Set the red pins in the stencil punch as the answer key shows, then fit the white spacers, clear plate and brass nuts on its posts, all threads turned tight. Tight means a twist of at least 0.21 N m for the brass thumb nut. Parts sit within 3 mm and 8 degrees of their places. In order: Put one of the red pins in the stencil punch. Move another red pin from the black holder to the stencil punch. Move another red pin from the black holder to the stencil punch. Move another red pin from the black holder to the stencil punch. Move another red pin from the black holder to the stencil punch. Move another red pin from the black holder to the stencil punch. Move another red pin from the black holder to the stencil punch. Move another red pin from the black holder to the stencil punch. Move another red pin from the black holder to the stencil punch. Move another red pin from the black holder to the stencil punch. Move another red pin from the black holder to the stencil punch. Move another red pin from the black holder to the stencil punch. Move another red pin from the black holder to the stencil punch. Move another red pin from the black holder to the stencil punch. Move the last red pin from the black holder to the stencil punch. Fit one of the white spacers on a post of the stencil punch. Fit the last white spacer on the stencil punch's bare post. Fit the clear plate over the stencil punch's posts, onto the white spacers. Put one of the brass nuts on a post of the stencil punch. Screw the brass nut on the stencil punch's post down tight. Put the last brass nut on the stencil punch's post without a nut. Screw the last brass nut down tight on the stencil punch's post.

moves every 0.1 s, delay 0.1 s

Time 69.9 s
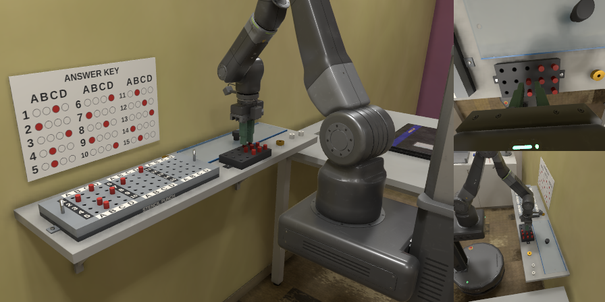C521 R514612555500600500565500576021e533480502

hold
R500500499
hold
R500501499
R500507499
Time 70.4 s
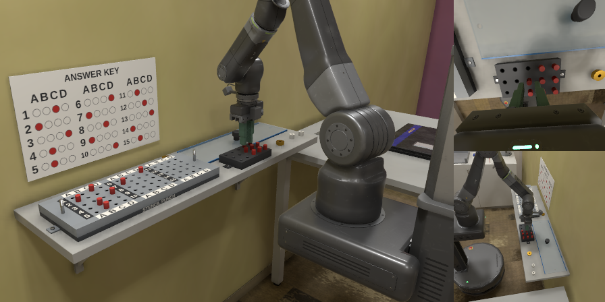C521 R513612554500600500565500576021e533480502

R501513499
R501514499
R500511499
hold
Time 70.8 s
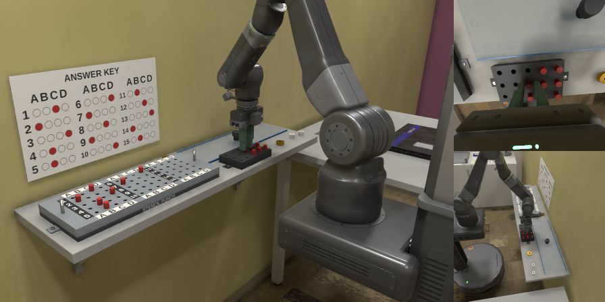C521 R513617554500600500565500576021e531482505

R500501499
hold
R501499499500500501485
hold
R501499499500500500500
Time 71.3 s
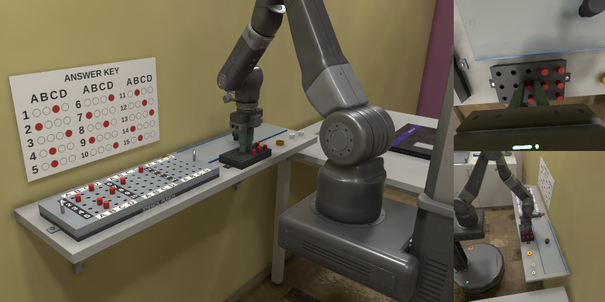C521 R513619554500600500565500576021e530483506

hold
hold
hold
R500495499
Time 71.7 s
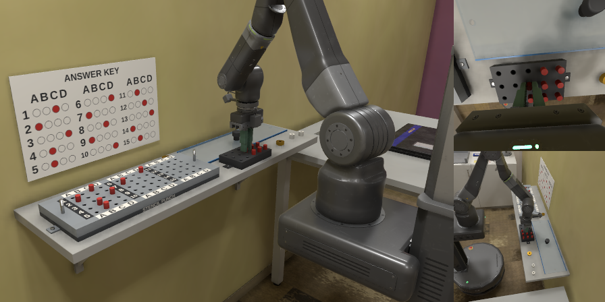C521 R514618554500600500565500576011e531483506

R500488499
R500479499
R499470498
R492469492
